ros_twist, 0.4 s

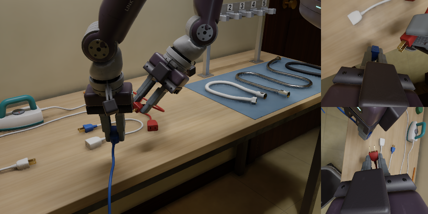R 511 57 904, 60 21 -77, 78 -39 50, 23. L 556 136 863, 0 -16 -99, -98 -18 3, 20. Camera 350 728 1224, 15 -89 -43, -99 -17 -1

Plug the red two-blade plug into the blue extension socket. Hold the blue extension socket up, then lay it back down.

right_twist: {linear: {x: 0.011, y: 0.002, z: 0.020}, angular: {x: -0.28, y: -0.60, z: 0.29}}
right_gripper: {position: 0.000}
left_twist: {linear: {x: -0.025, y: 0.003, z: 0.049}, angular: {x: 0.02, y: 0.07, z: -0.07}}
left_gripper: {position: 0.000}
